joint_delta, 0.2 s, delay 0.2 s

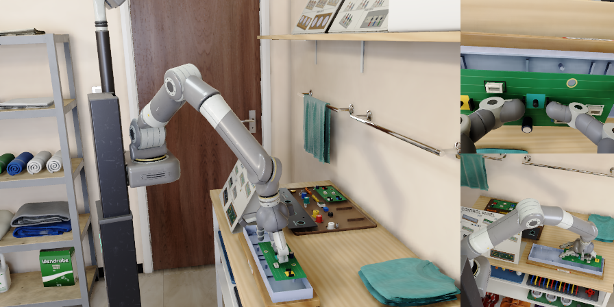R joints 77 51 13 82 -15 52 -161, 336 -592 92, 16 1 -99, 18 98 4, 25, tips 0 -27 159, 30 116 164, 0 21 161, -30 125 157. Torso joints 821. Base. Camera -190 -1717 738, 31 92 -26, 94 -33 -4

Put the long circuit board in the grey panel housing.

R502504499497500498498485t500510495i500500500m500484492r500500500 B500500500
